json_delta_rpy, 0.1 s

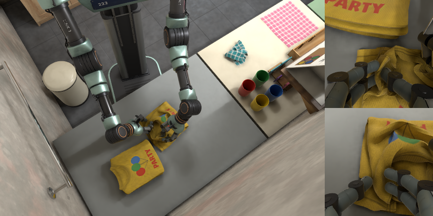R 493 -27 39, -27 60 -75, 88 47 7, 17, tips 0 -18 145, 12 16 147, -12 16 147. L 587 34 45, 21 -53 -82, -93 -37 0, 0, tips 0 10 147, 12 -7 148, -12 -6 148. Base. Camera 826 -60 1197, -31 10 -94, 29 96 1

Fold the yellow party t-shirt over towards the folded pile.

{"right": {"position": {"x": -1.2, "y": -0.8, "z": 0.0}, "grip": 0.07, "thumb": {"thumb_x": 0.0, "thumb_y": 1.2, "thumb_z": 0.0}, "index": {"index_x": 0.0, "index_y": -1.5, "index_z": 0.0}, "middle": {"middle_x": 0.0, "middle_y": -1.4, "middle_z": 0.0}}}
